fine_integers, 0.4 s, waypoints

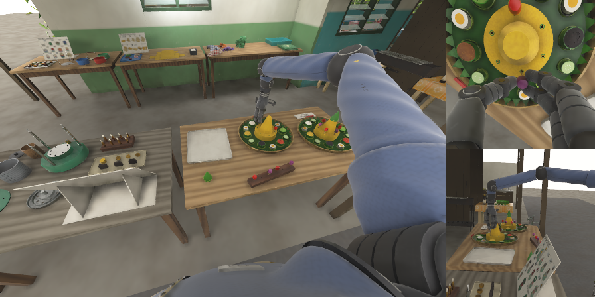R 961 -485 906, -1 0 -100, -71 71 0, 10, tips 0 -17 176, 15 17 178, -15 14 177. Base. Camera 133 -22 1549, 67 -16 -72, -23 -97 0
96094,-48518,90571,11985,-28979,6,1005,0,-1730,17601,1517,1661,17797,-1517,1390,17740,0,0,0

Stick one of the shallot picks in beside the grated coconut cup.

96094,-48394,89824,11989,-28983,10,0,0,-580,17134,1517,682,17418,-1517,670,17459,2,-2,-5
